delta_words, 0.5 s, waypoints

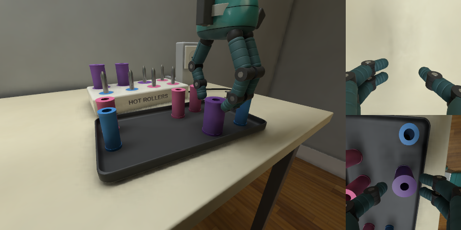R 73 72 244, 1 100 -1, 55 -1 -84, 48, tips 0 -33 145, 12 32 147, -12 32 147. L -421 -5 62, 2 100 1, -54 0 84, 46, tips 0 32 146, 12 -31 147, -12 -31 147. Base. Head -33 24. Camera 945, 0 41 91, 100 0 0

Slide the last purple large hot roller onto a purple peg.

R down 13 tipaway 0 open 1t500500500i500500500m500500500 L down 1 away 1 open 1t500500500i500500500m500500500 B501500500 E501500
